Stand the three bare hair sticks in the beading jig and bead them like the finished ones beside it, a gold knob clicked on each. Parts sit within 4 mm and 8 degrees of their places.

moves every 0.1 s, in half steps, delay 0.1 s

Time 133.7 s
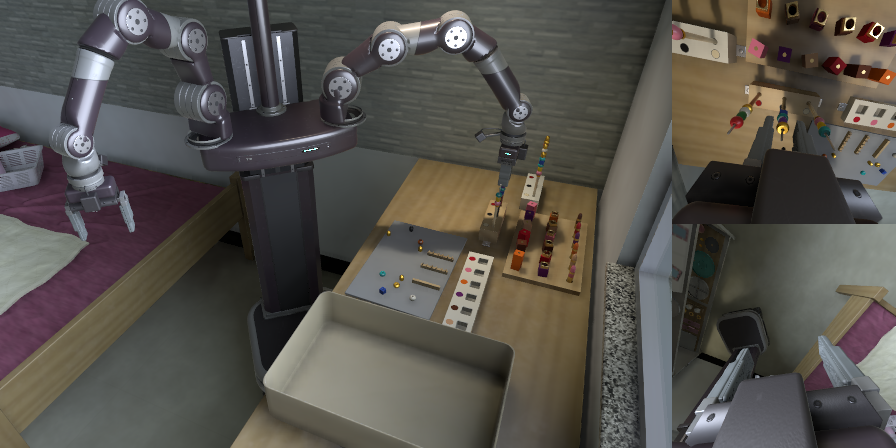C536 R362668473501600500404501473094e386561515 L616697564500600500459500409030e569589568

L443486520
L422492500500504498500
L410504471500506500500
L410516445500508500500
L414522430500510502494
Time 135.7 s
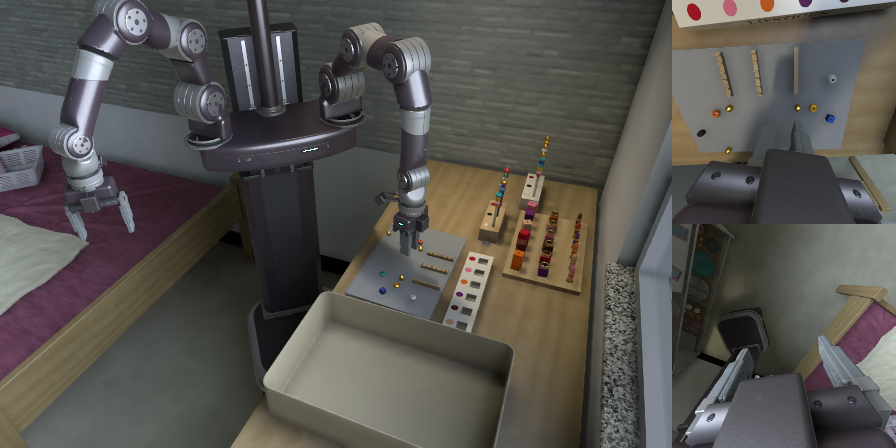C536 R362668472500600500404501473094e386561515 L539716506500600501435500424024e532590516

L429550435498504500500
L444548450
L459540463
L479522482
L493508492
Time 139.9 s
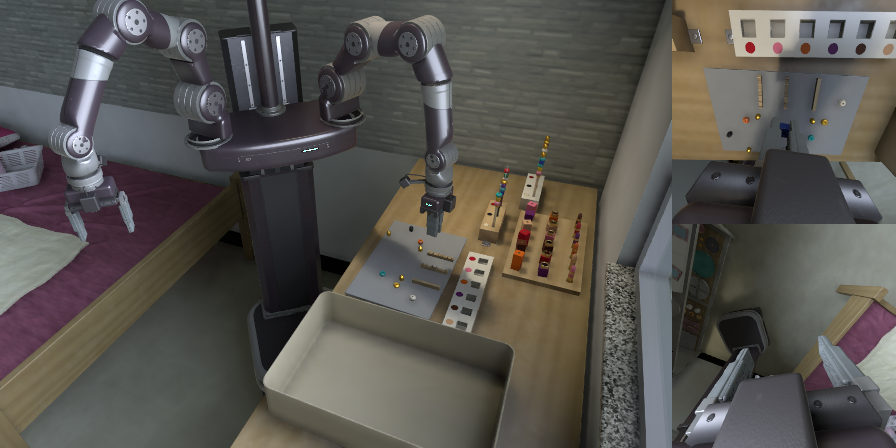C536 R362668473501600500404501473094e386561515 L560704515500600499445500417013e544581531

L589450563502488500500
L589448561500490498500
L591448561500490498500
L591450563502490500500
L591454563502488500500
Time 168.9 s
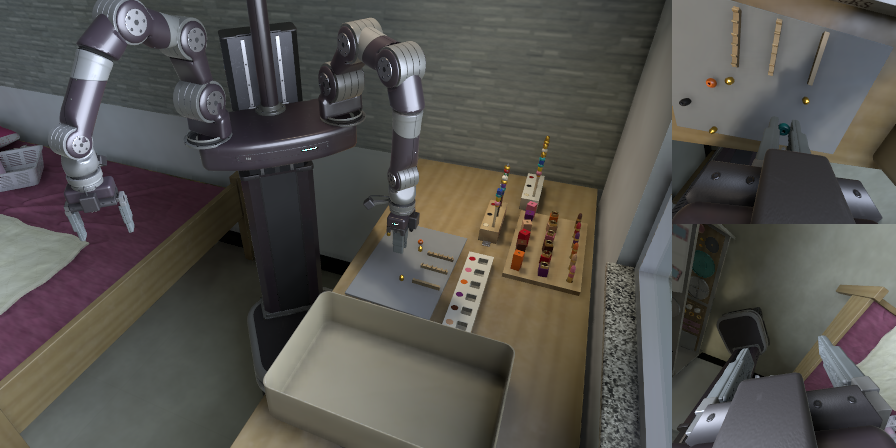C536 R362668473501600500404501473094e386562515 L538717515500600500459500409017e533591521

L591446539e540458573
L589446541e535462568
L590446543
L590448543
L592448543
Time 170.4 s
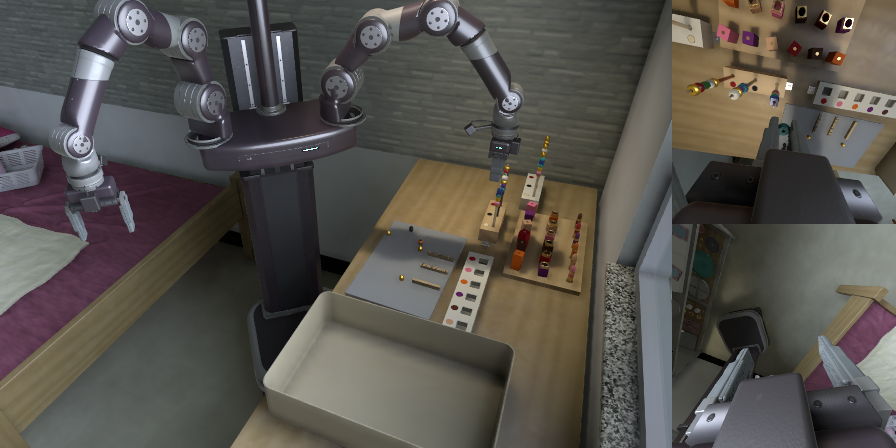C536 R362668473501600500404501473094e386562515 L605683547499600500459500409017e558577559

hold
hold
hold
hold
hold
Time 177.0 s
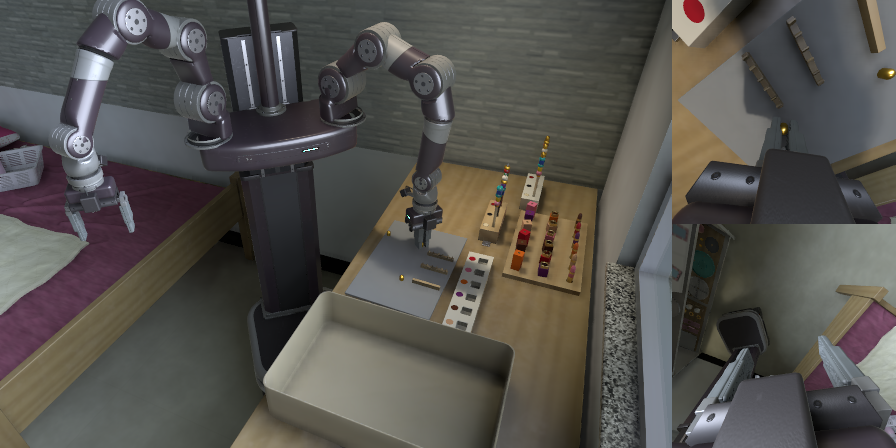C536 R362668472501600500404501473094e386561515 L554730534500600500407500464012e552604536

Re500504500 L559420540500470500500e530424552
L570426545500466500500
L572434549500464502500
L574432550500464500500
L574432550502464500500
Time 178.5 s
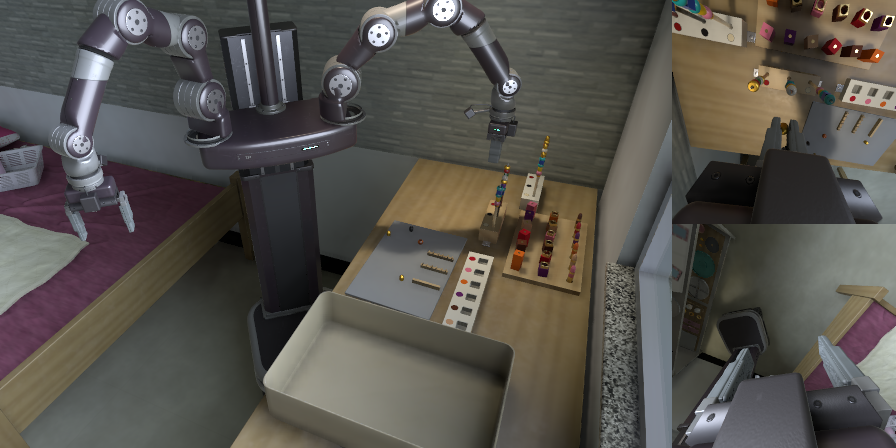C536 R362668473501600500404501473094e386561515 L610681571499600500459500409012e562575572

L553500534
L527500518
hold
hold
hold
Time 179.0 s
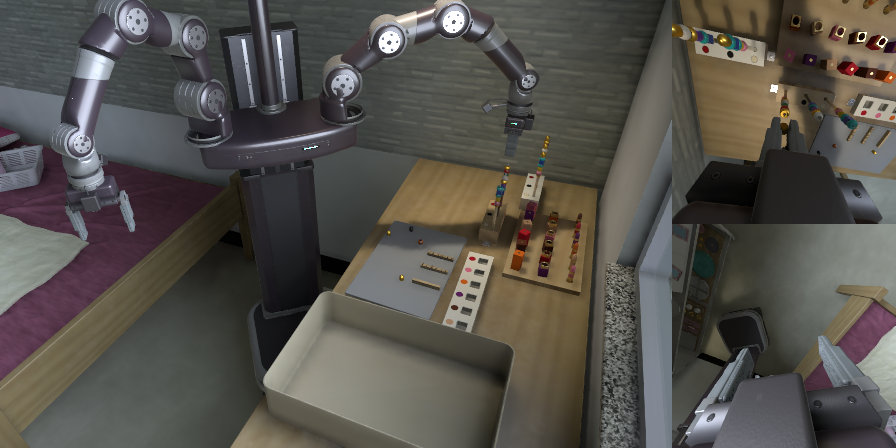C536 R363668473501600500404501473094e386561515 L622682579500600500459500409012e567582577

hold
L498514500
L498528500
L498530500
L498522500
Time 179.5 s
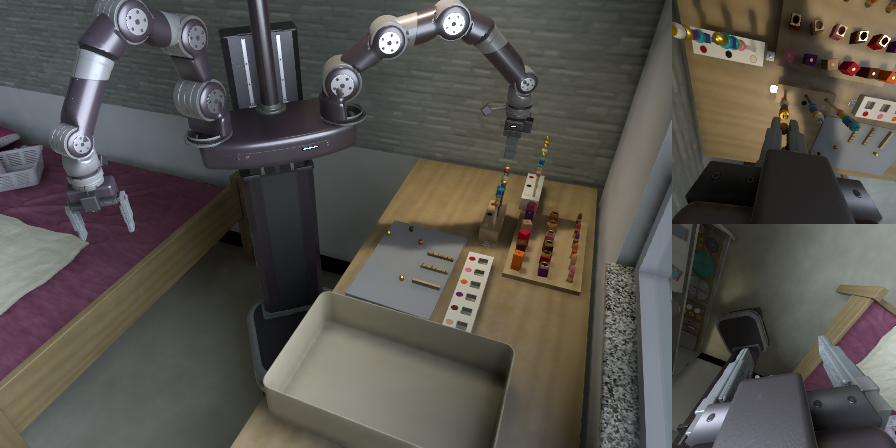C536 R362668473501600500404501473094e386561515 L622685578500600500459500409012e568584577

L498514500
L498510500
L498508500
L498508500
hold
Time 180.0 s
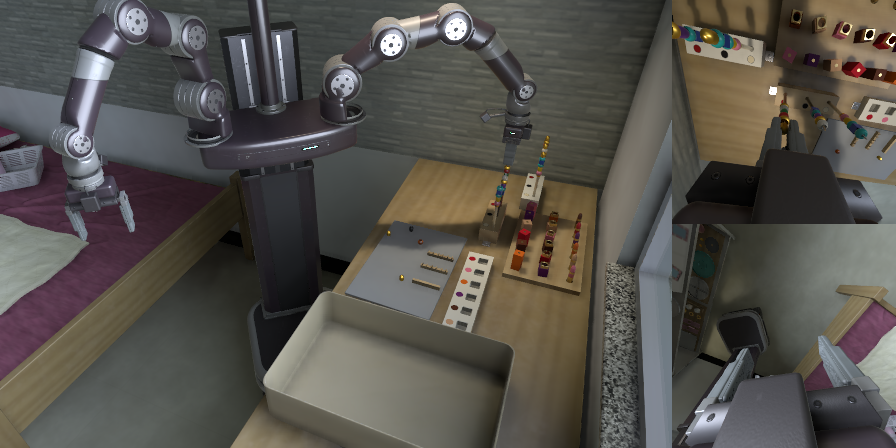C536 R362668473501600500404501473094e386561515 L622689578500600500459500409012e569587577

hold
hold
L498498498
L498500494
L498508494
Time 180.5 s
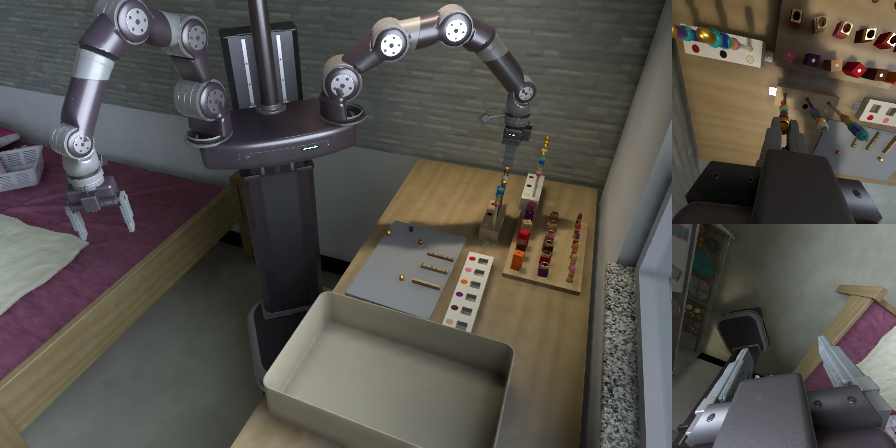C536 R362668473501600500404501473094e386561515 L622690578500600500459500409012e569587576

L498514498
L498518500
L496522502
L496524500
hold
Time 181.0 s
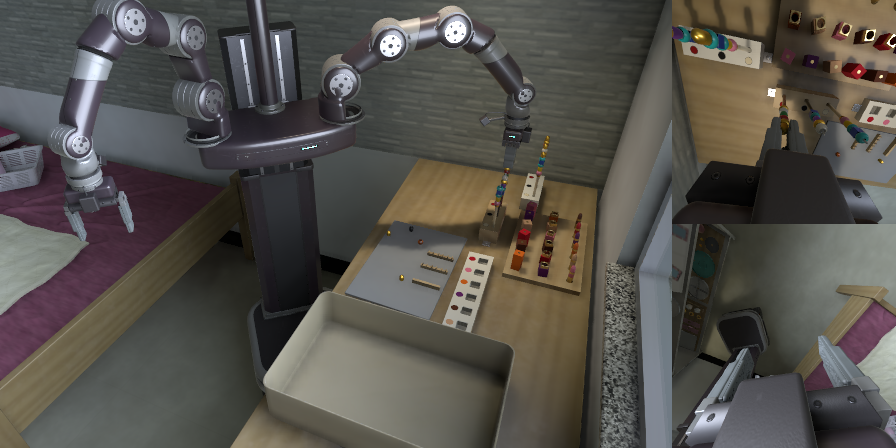C536 R362668473501600500404501473094e386561515 L622691577501600500459500409012e570589576

L496522500
hold
L496520502
L496510502
L496500502
L496494502500500500500
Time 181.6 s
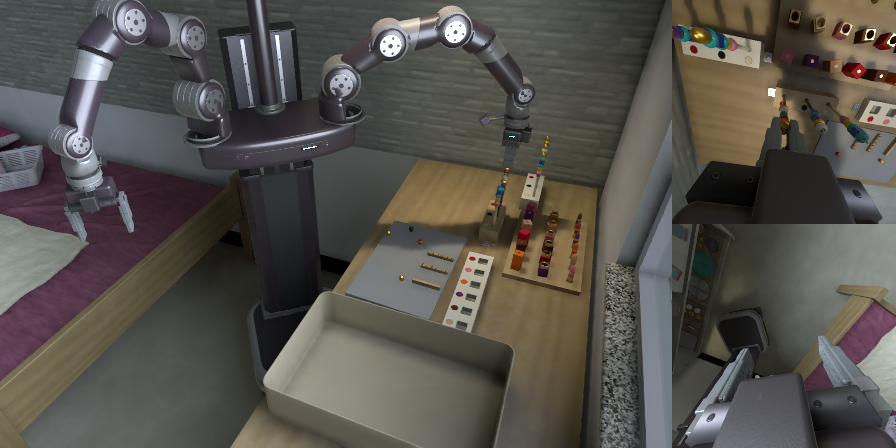C536 R362668473501600500404501473094e386562515 L622691577501600500459500409012e570589576

L494492504502500496500
L494490504
hold
hold
hold
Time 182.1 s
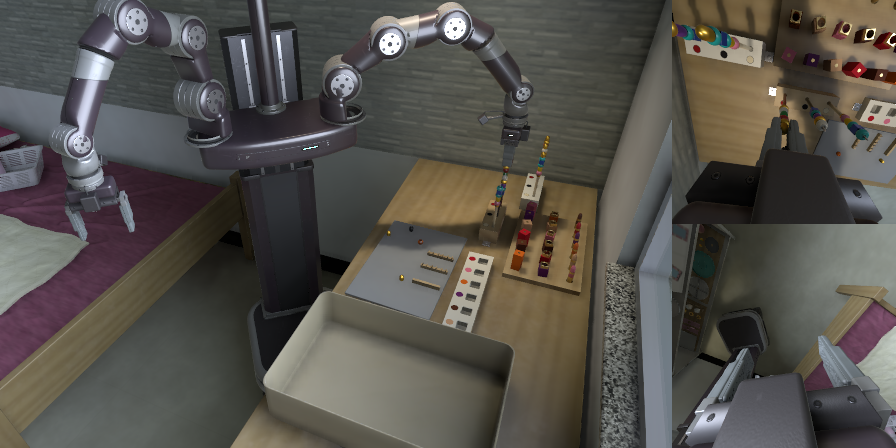C536 R362668473501600500404501473094e386561515 L621690578502600500459501409012e569586576

L500504502
L500508502
L504506502
L506502500
L506502500
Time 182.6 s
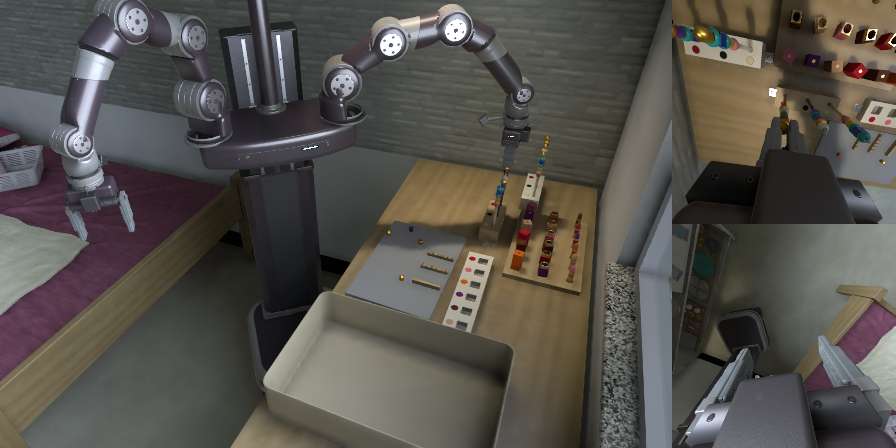C536 R362668473501600500404501473094e386561515 L622691578502600500459501409012e569587576

hold
hold
L500502500500500498510
hold
hold
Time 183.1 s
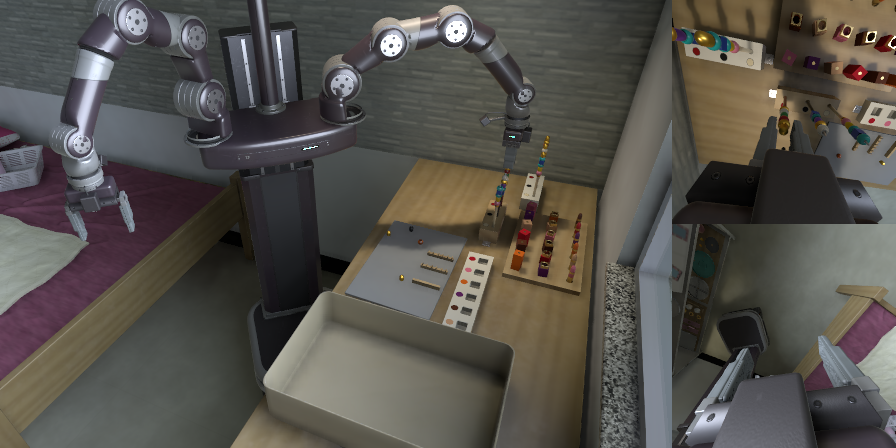C536 R362668473501600500404501473094e386561515 L623691578502600500459501409022e570588576

hold
L498496500500500500503
hold
L494496502
L471492514
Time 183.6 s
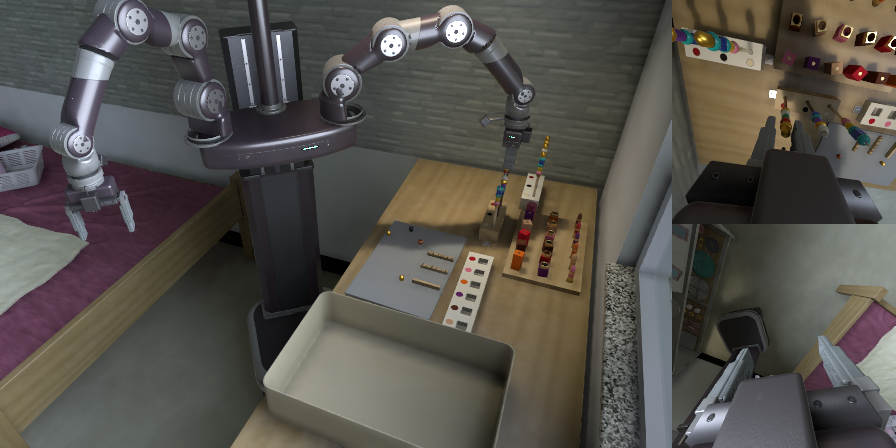C536 R362668473501600500404501473094e386561515 L623691578502600500459501409025e570588576

L444488522
L417498514
L402514498
L394528482500500502500
L400536472500500502497
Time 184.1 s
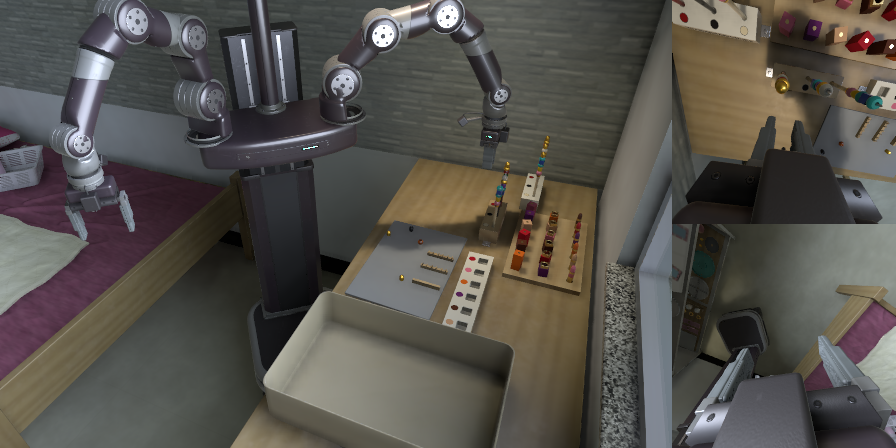C536 R362668473500600500404500473094e386561515 L605692579503600500459501409025e564579577

L403538467500500502500
L401540467
L401538469
L399538470500500502500
L401538469
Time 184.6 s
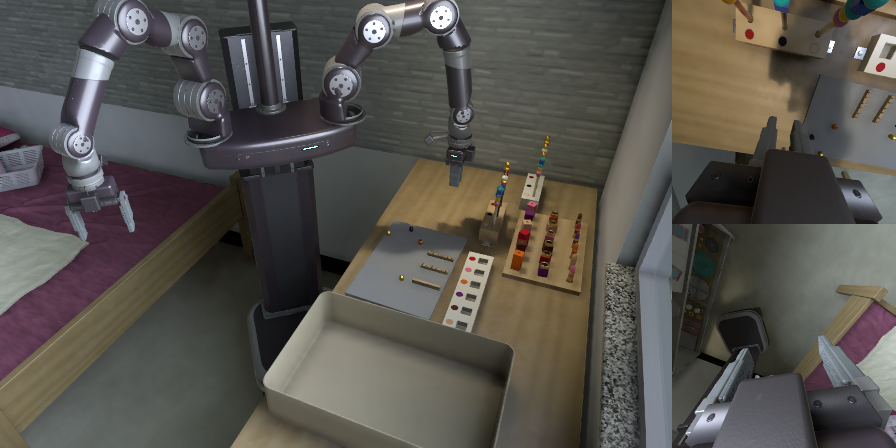C536 R362668473500600500404500473094e386561515 L580703571502600501459501409022e560578572

Re500498500 L405538469498500502500e464528473
L403540469
L397540470
L398540472500500502500
L401544469
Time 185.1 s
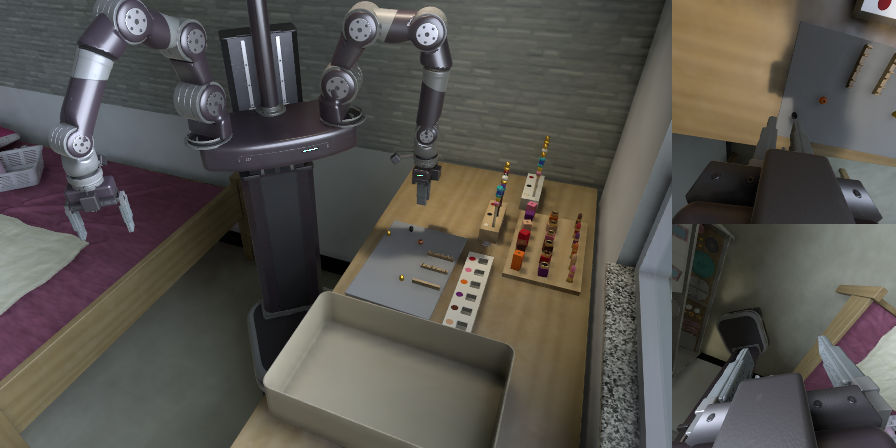C536 R362668473501600500404501473094e386561515 L555713562501600500459501409022e553586564

L405550469
L410556473
L428550481
L449540486
L471522494
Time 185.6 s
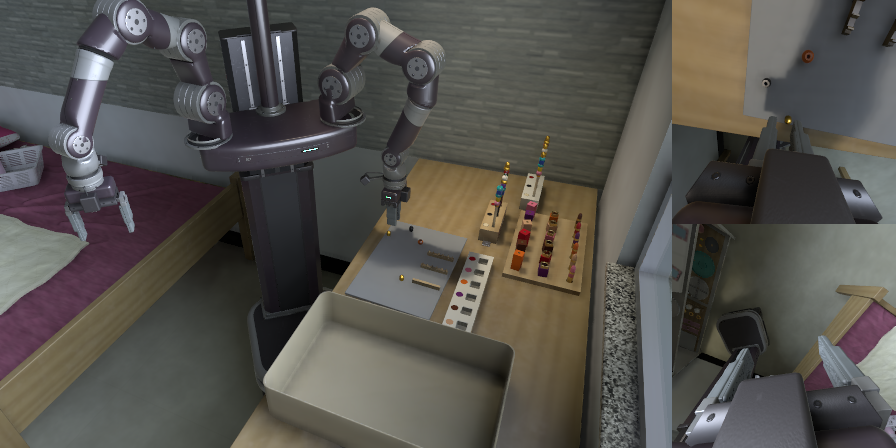C536 R362668472501600500404501473094e386561515 L533726555501600501459501409022e549601547

L490508499
Le446486532
Le446484532
Le446484532
hold
hold
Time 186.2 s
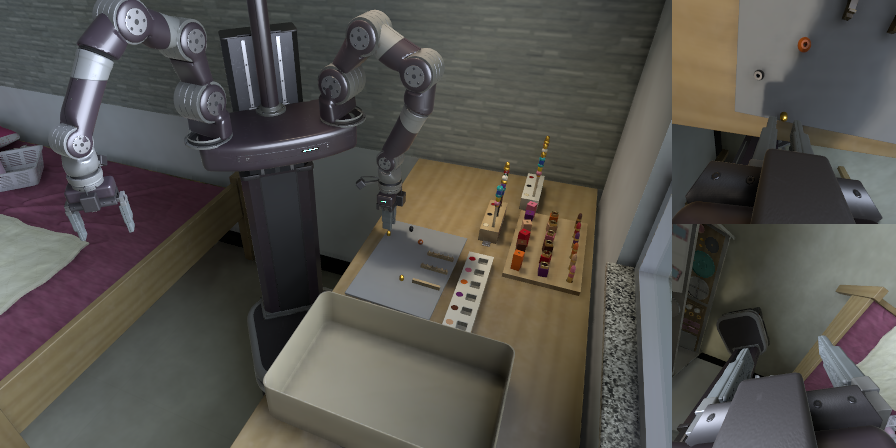C536 R362668473501600500404501473094e386561515 L531728554501600500459500409022e547604544

hold
Le446484530
Le446484530
L502500500
Le446484530
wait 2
L500516502
L500532502
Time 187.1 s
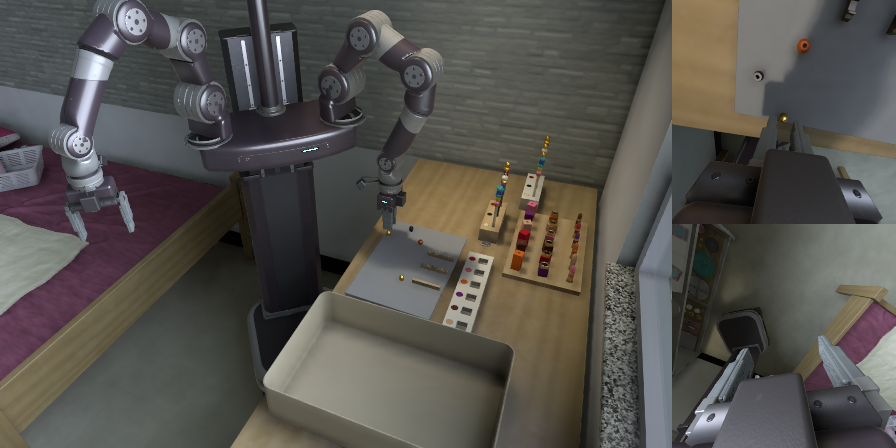C536 R362668473501600500404501473094e386561515 L531729554501600500459500409022e547604544

L498536502
L498532502
L500522502
L500510502
hold
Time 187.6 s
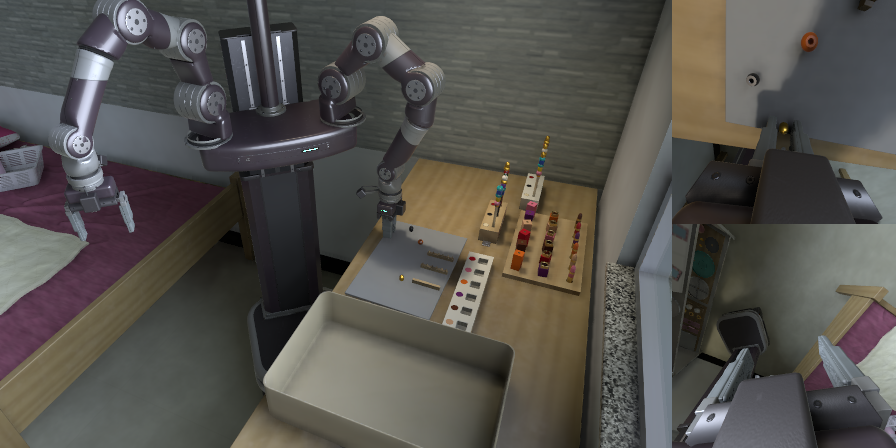C536 R362668472501600500404501473094e386561515 L531737554500600500459500409022e548613544

hold
L500500502500500500478
hold
hold
hold
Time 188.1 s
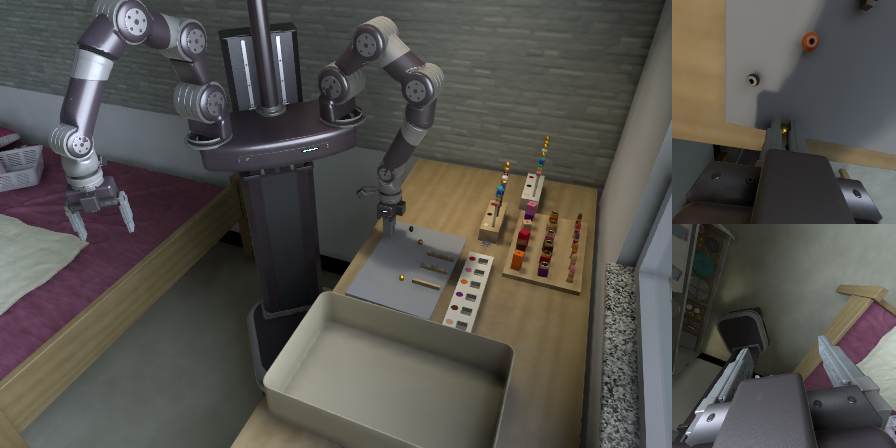C536 R362668473501600500404501473094e386561515 L531737554500600500459500409012e548613544

L500494500
L504468500
L512438501
L535420505
L559418508
L579426510
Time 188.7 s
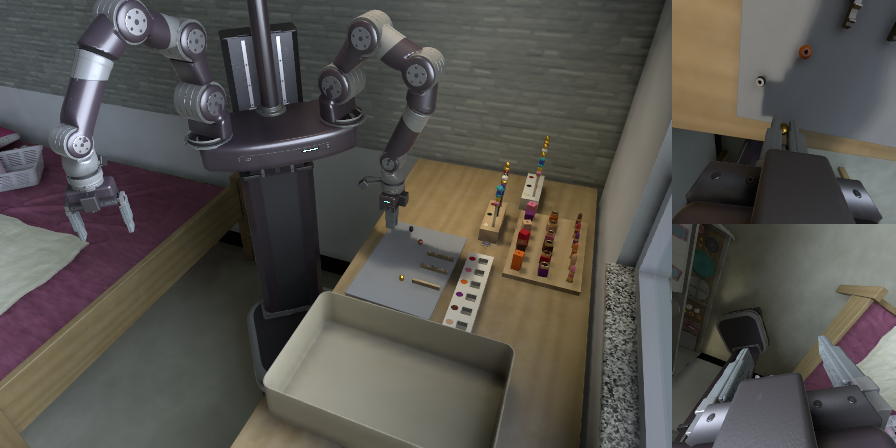C536 R362668472501600500404501473094e386561515 L534726555501600500459500409012e549602547

L591436509
L597438511
Re500502500 L599438508e513440535
L597438509
L597440509
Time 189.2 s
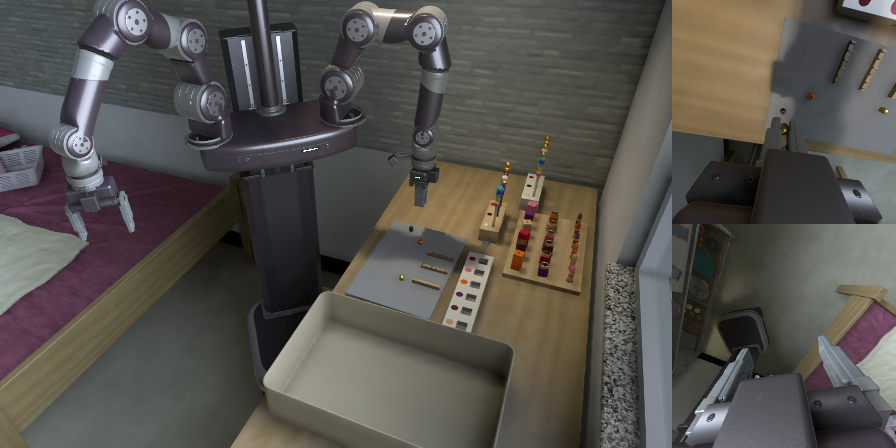C536 R362668473501600500404501473094e386561515 L557709557500600500459500409012e551582559

L597440511
L595440513
L595440513
L595440511
L597442511
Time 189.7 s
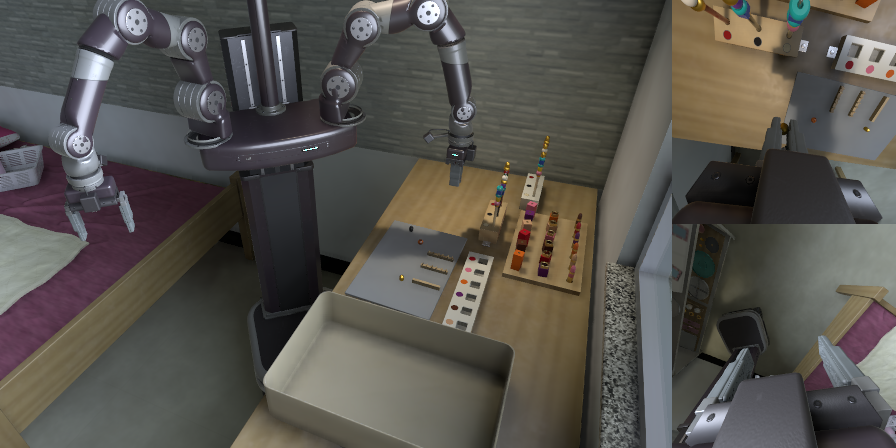C536 R362668473501600500404501473094e386561515 L582693560500600500459500409012e552573565

L599450510
L605462510
L603476510
L587490509
L565498509
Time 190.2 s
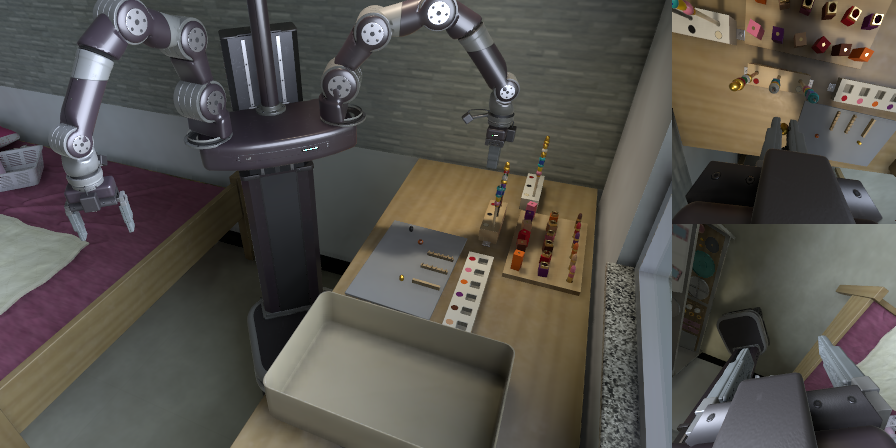C536 R362668473501600500404501473094e386561515 L608682563500600500459500409012e559576568

L535500505
hold
hold
hold
hold
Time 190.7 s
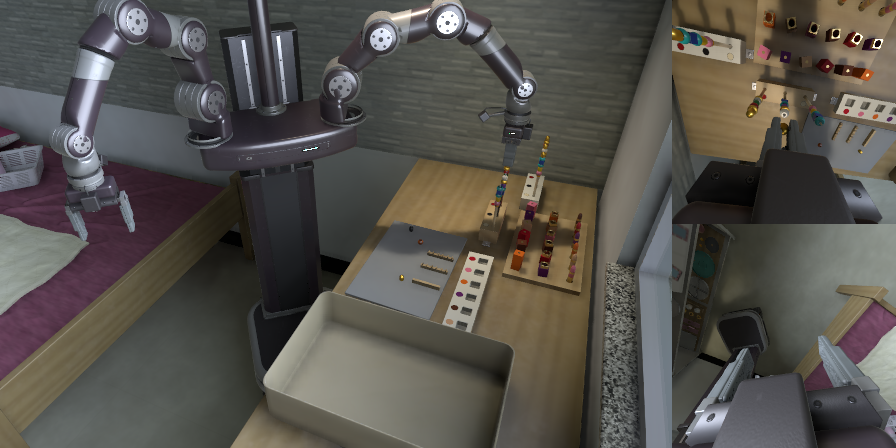C536 R362668473501600500404501473094e386561515 L617682564500600500459500409012e563580569

hold
hold
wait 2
L498514500
L498530500
L498530500
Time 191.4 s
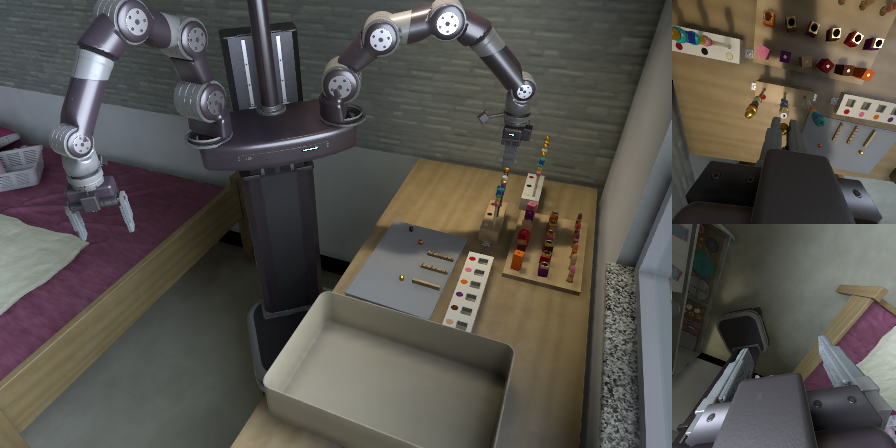C536 R362668473501600500404501473094e386561515 L617684564500600500459500409012e564581568

L498522500
L498514500
L498510500
L498508502
L498506502
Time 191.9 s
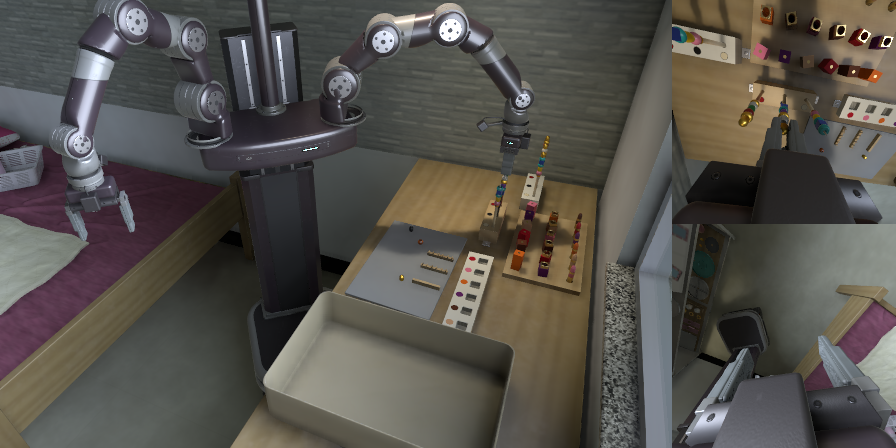C536 R362668473501600500404501473094e386561515 L617689564500600500459500409012e565585568

L498504500
hold
hold
Le508496497
hold
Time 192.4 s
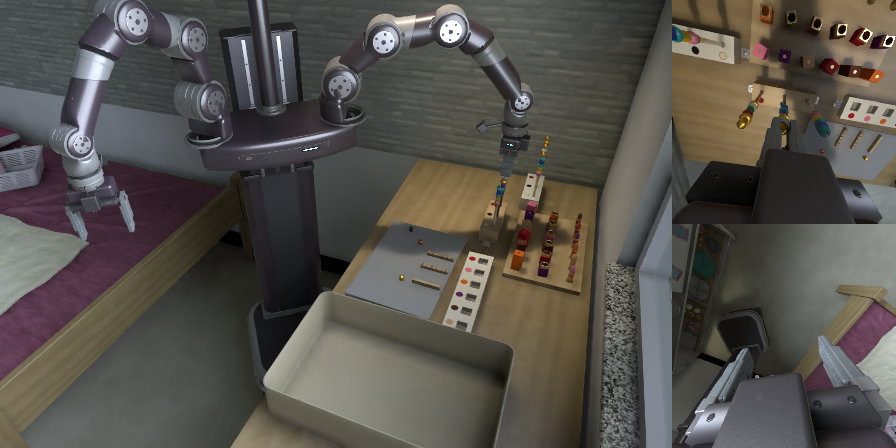C536 R362668473501600500404501473094e386561515 L617690564500600500459500409012e566586568

L498498502
hold
L494498500
L492500499
L494508500
L496514500
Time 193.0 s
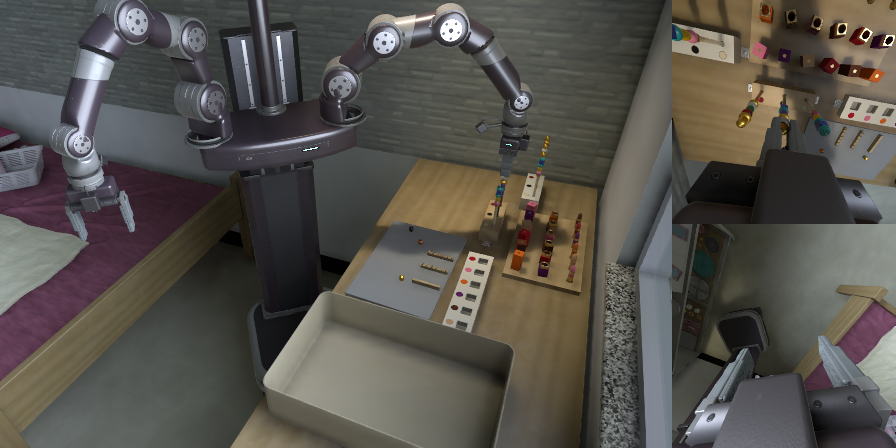C536 R362668473501600500404501473094e386561515 L616690564500600500459500409012e566585568

L498516500
L496522500
L498524502500500502500
L498522502
hold
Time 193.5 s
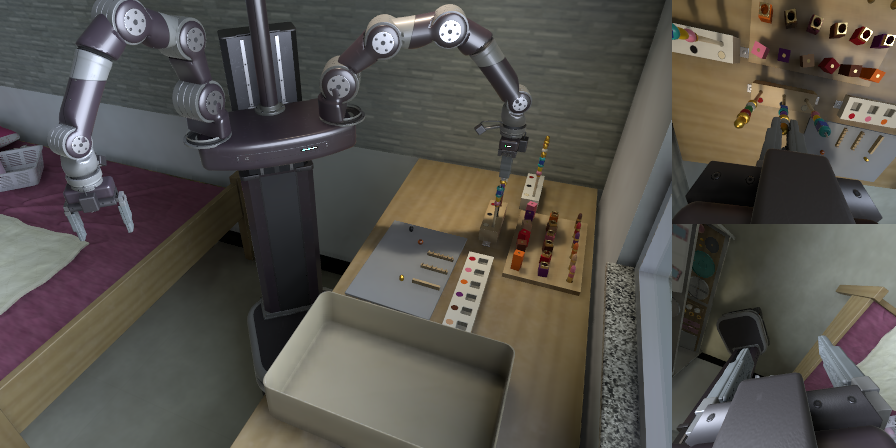C536 R362668473501600500404501473094e386561515 L616691563501600500459500409012e566586568

hold
L496510500
L496500502
L496494502500500500500
L494492504502500498500
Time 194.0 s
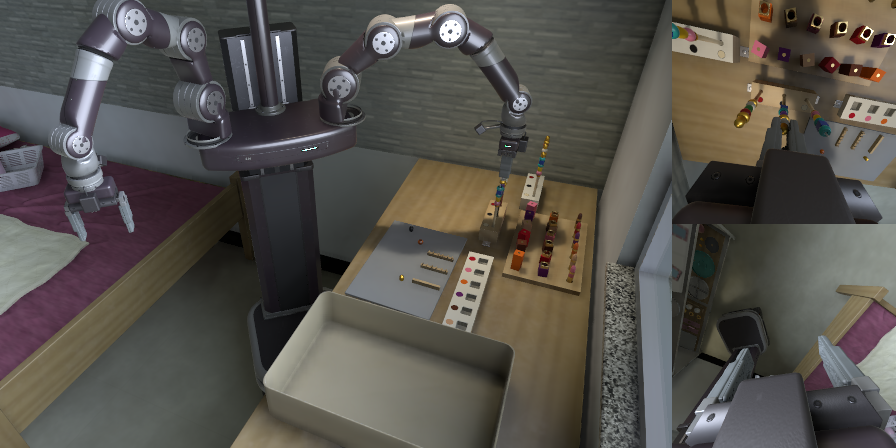C536 R362668473501600500404501473094e386562515 L616691564501600500459500409012e566586568

L494492504502500496500
hold
hold
hold
L500502502
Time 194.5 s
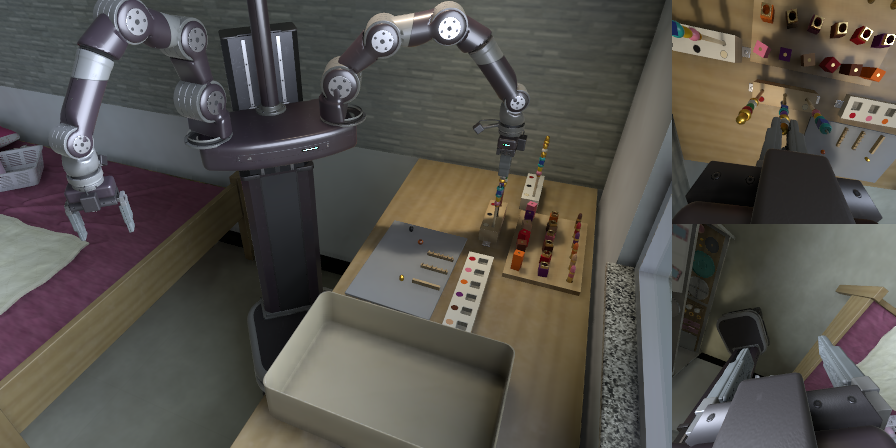C536 R362668473501600500404501473094e386561515 L615690564503600500459501409012e565584568

L500506504
L504504502
L508502499
hold
hold
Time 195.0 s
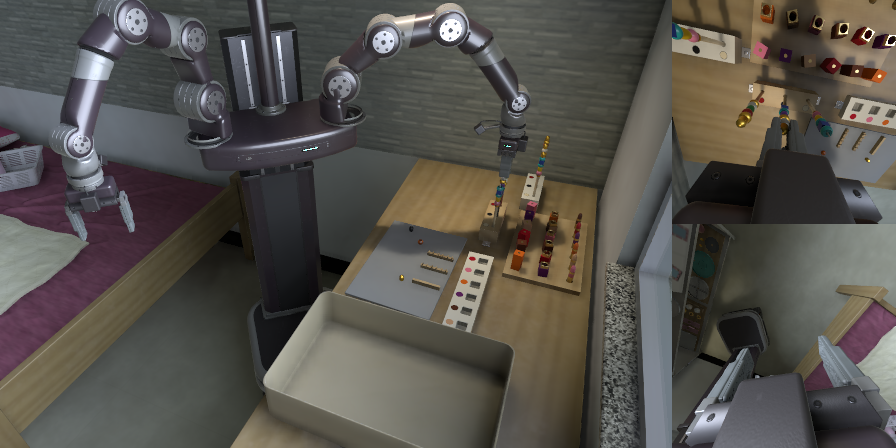C536 R362668473501600500404501473094e386561515 L616691564502600500459501409012e566585568

hold
L500500502500500500510
L500500502500500500503
hold
L498498500
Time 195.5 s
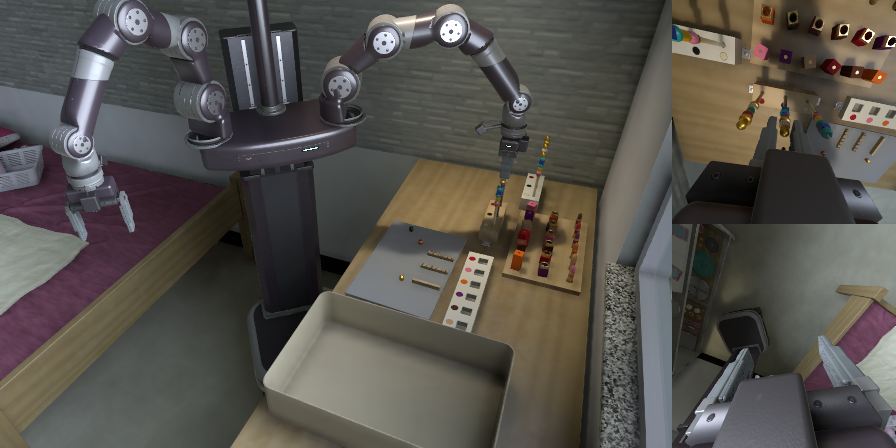C536 R362668473501600500404501473094e386561515 L617691564502600500459501409015e566586568

hold
hold
L498498500500500500511
hold
hold
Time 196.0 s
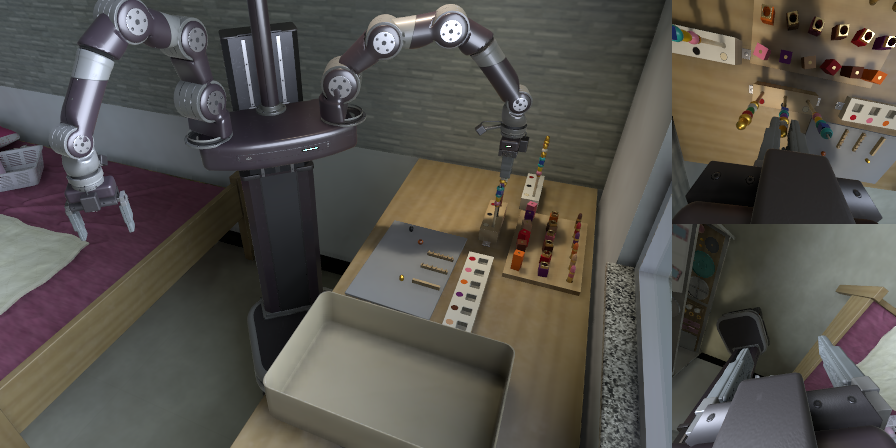C536 R362668473501600500404501473094e386561515 L616691564502600501459501409015e566586568

hold
L494498504
L471492514
L445488520
L424496504
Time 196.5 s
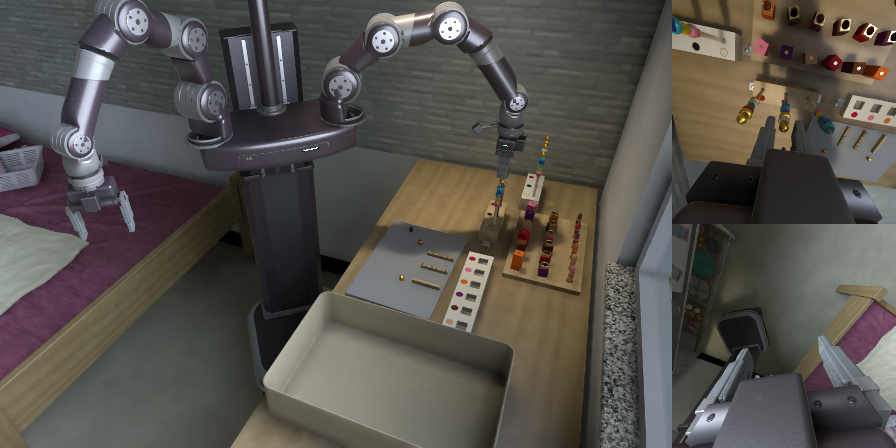C536 R363668473500600500404500473094e386561515 L613691565502600501459501409026e565584569

L416510476
L414524450
L419532436500500502497
L423534432
L423534432
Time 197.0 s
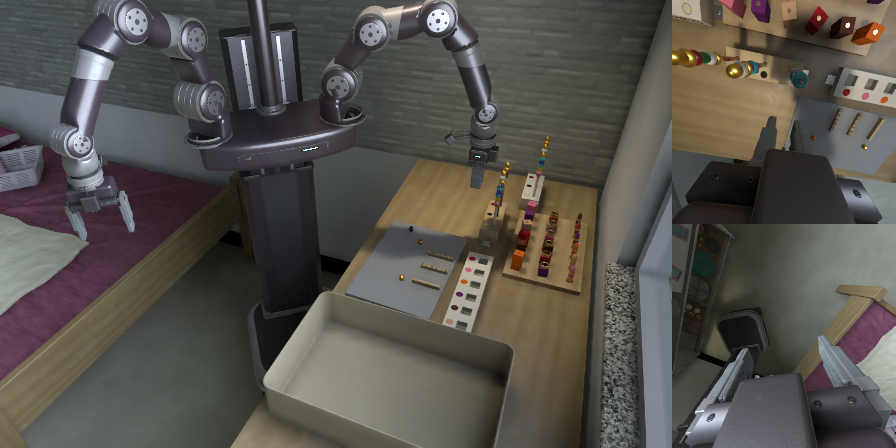C536 R362668473500600500404500473094e386561515 L592696555502600501459502409023e558578563

L423534432
Re500502500 L423534432e487514441
L423536432498500502500
L425536432
L425536432
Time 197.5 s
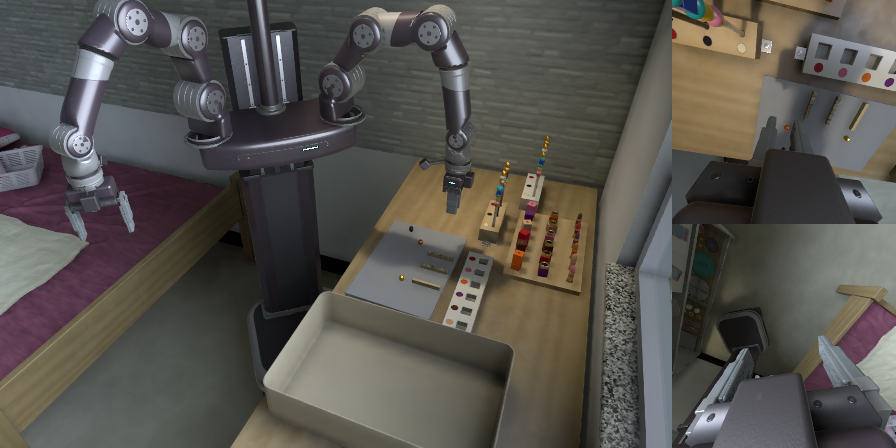C536 R362668473500600500404500473094e387562515 L573705537501600501459501409023e554581548

L423534432
L423534432
L425534432498500502500
L423538432
L425540434
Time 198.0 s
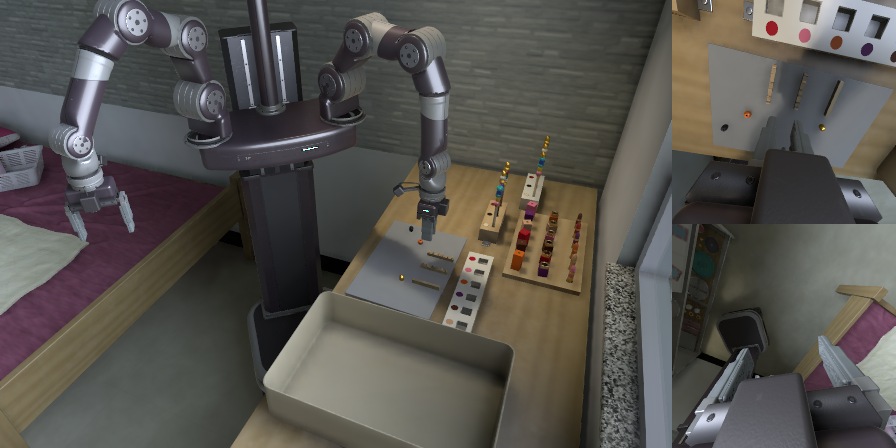C536 R362668472500600500404501473094e387562515 L554714519501600501459501409023e544588531

L429548437
L433554441
L448548454
L463538467
L481520481
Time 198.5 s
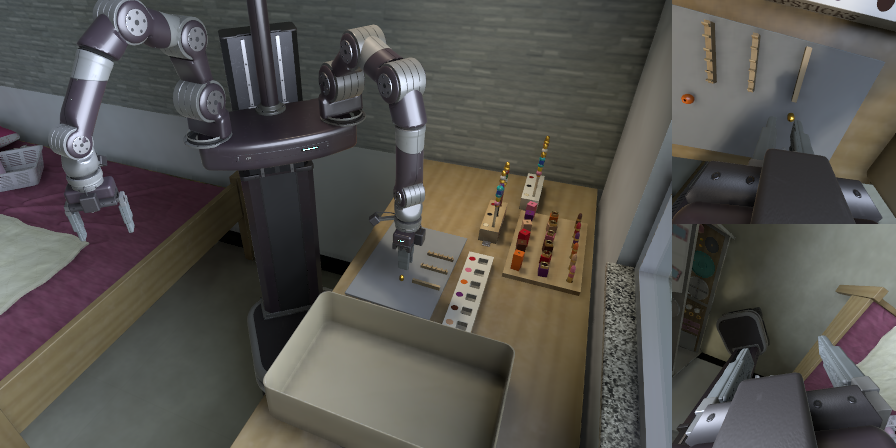C536 R362668472501600500404501473094e387562515 L538726504500600501459501409023e532600516

L492508495
hold
hold
hold
hold
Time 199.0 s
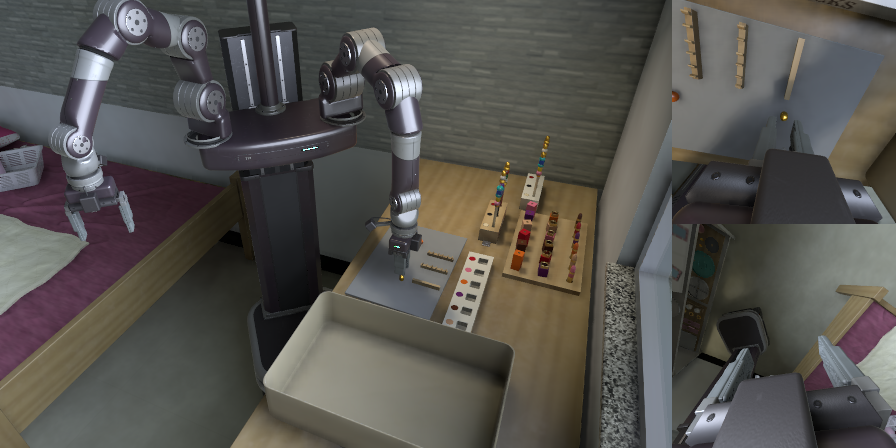C536 R362668473501600500404501473094e387562515 L536728503500600500459500409023e530603514

L502498502
hold
L502498502
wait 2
L500516500
L500532500
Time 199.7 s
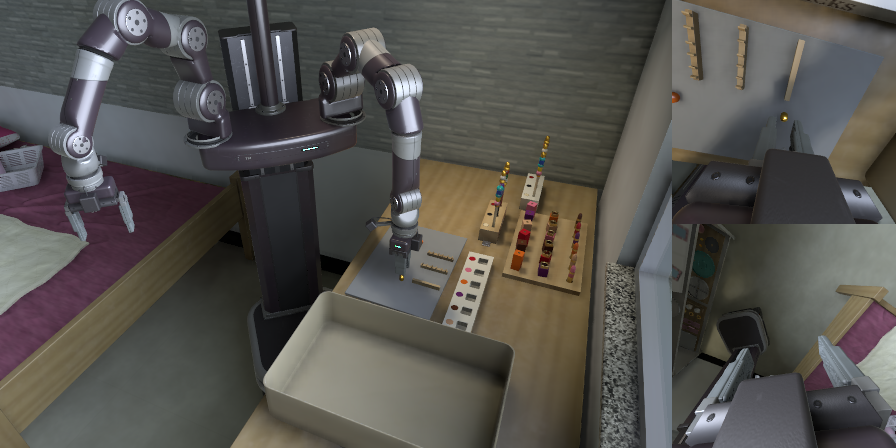C536 R362668472501600500404501473094e387562515 L536728503500600500459500409023e530603514

L500536500
L502530502
L500520502
L500510502
L500502502
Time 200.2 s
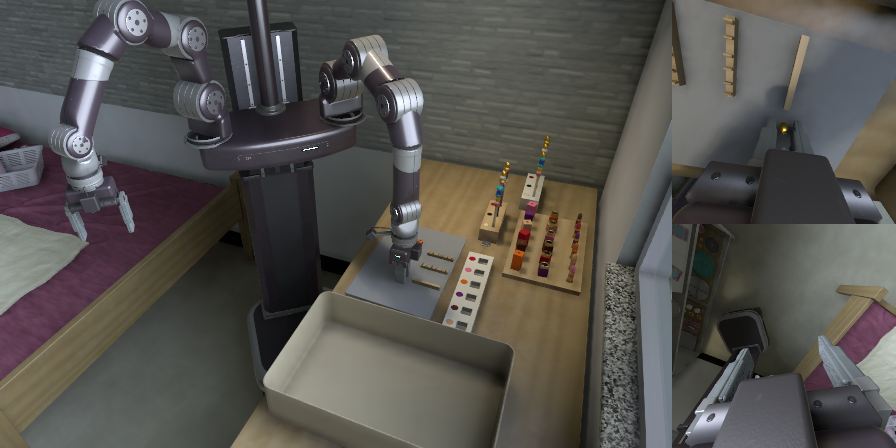C536 R362668472501600500404501473094e387562515 L536736502500600500459500409023e531610513

hold
hold
L500498502500500500477
hold
hold
hold
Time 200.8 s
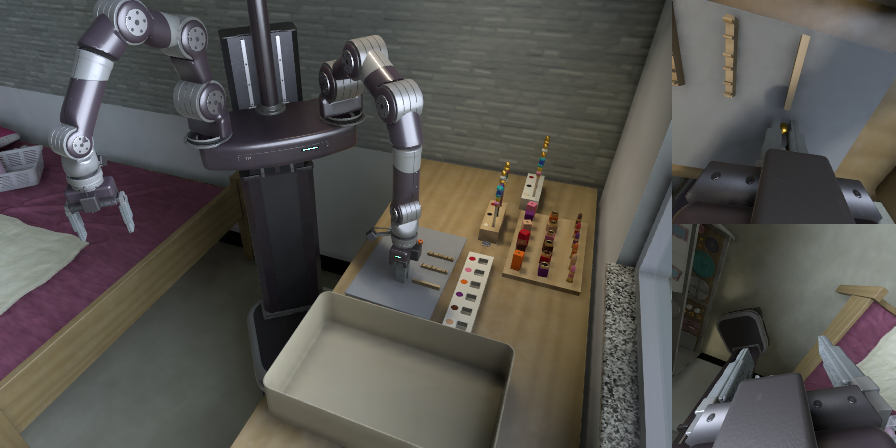C536 R362668472501600500404501473094e387562515 L537737503500600500459500409012e531611513

L500494502
L504468504
L511438507
L530420520
L551420532
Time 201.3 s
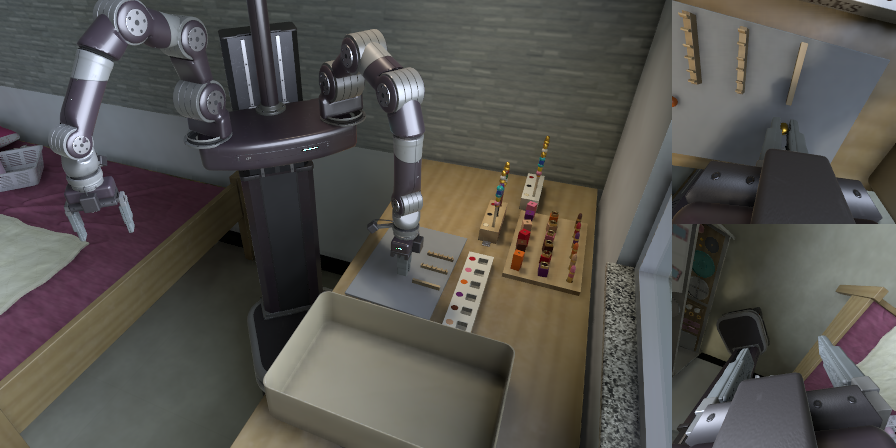C536 R362668472501600500404501473094e387562515 L538728504500600500459500409012e531605514

L569428543
L578436550
L584438552
L584440554
L584440554
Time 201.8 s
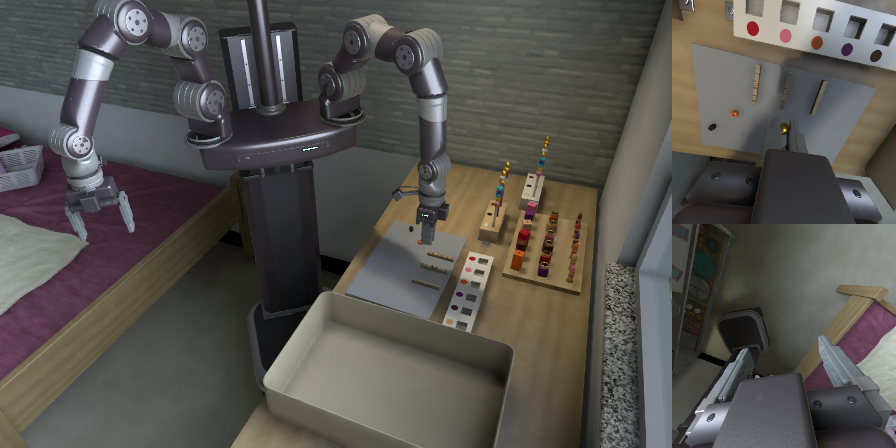C536 R362668473501600500404501473094e386562515 L556711515500600500459500409012e542588527

L584440554
L584440554
L582442552
L584440554
L582440554
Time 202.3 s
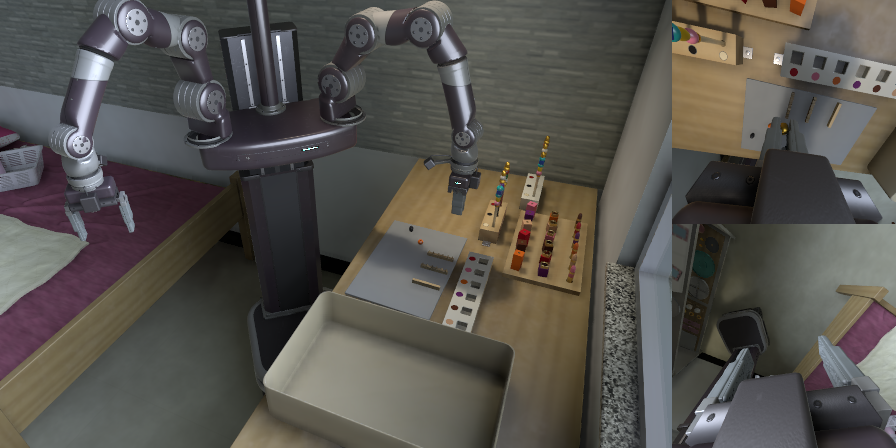C536 R362668473501600500404501473094e386562515 L577696528500600500459500409012e549578543

L584440554
L584446554
L589456557
L588470555
L576484548
